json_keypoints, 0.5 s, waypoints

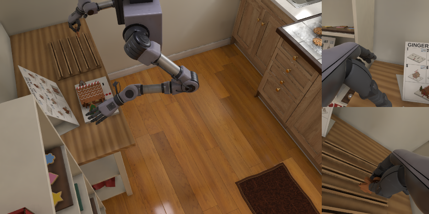R 447 -443 213, 1 0 -100, 100 6 1, 2, tips 15 38 124, 21 55 126, 5 55 125, -12 42 56, -28 39 51. L 297 300 244, 63 -29 -72, -63 -74 -25, 96, tips 15 12 123, 26 -105 124, 5 -106 125, -16 -106 122, -40 -102 103. Base. Camera 54 1171 1425, -7 -58 -81, -99 13 -1
{"right": {"points": [445.9, -443.1, 333.3, 435.7, -443.9, 213.2, 457.5, -442.7, 213.4], "thumb": [15.1, 38.2, 124.1], "index": [21.1, 55.1, 125.6], "middle": [5.0, 54.8, 125.4], "ring": [-11.7, 42.2, 55.9], "little": [-27.6, 39.4, 51.3]}, "left": {"points": [221.9, 335.0, 330.6, 260.9, 257.8, 229.2, 333.8, 343.1, 258.6], "thumb": [15.0, 12.0, 123.1], "index": [25.9, -105.4, 124.4], "middle": [5.0, -106.2, 125.3], "ring": [-16.1, -106.4, 121.7], "little": [-39.7, -102.1, 103.2]}, "base": [0.0, 0.0, 0.000]}

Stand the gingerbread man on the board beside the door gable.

{"right": {"points": [428.9, -395.6, 364.6, 418.5, -394.7, 244.6, 438.5, -394.9, 244.5], "thumb": [17.2, 54.3, 118.0], "index": [20.1, 45.8, 122.0], "middle": [5.0, 47.2, 121.0], "ring": [-11.6, 42.3, 55.9], "little": [-27.3, 39.5, 51.3]}, "left": {"points": [221.9, 335.0, 330.7, 260.9, 257.8, 229.3, 333.8, 343.1, 258.8]}, "base": [-0.1, 0.1, 0.000]}
